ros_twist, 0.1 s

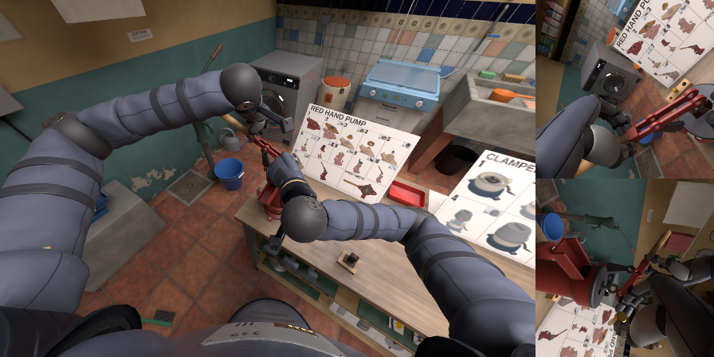R 463 -40 282, 72 -46 -51, 59 80 11, 10, tips 14 33 124, 23 57 125, 7 58 125, -10 43 56, -22 42 51. L 561 81 317, 14 31 -94, -90 43 1, 12, tips 15 -33 124, 24 -60 125, 6 -60 125, -10 -43 56, -22 -41 51. Base. Head 5 50. Camera 127 6 643, 64 5 -77, 8 -100 0

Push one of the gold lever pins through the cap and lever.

right_twist: {linear: {x: -0.094, y: 0.212, z: 0.010}, angular: {x: -0.65, y: -0.50, z: 0.33}}
right_gripper: {position: 0.000}
right_thumb: {thumb_x: 0.000, thumb_y: 0.000, thumb_z: 0.000}
right_index: {index_x: 0.000, index_y: 0.000, index_z: 0.000}
right_middle: {middle_x: 0.000, middle_y: 0.000, middle_z: 0.000}
right_ring: {ring_x: 0.000, ring_y: 0.000, ring_z: 0.000}
right_little: {little_x: 0.000, little_y: 0.000, little_z: 0.000}
left_twist: {linear: {x: 0.000, y: 0.000, z: 0.000}, angular: {x: 0.00, y: 0.00, z: 0.00}}
left_gripper: {position: 0.000}
left_thumb: {thumb_x: 0.000, thumb_y: 0.000, thumb_z: 0.000}
left_index: {index_x: 0.000, index_y: 0.000, index_z: 0.000}
left_middle: {middle_x: 0.000, middle_y: 0.000, middle_z: 0.000}
left_ring: {ring_x: 0.000, ring_y: 0.000, ring_z: 0.000}
left_little: {little_x: 0.000, little_y: 0.000, little_z: 0.000}
cmd_vel: {linear: {x: 0.000, y: 0.000}, angular: {z: 0.00}}
head: {pan: 0.00, tilt: 0.00}
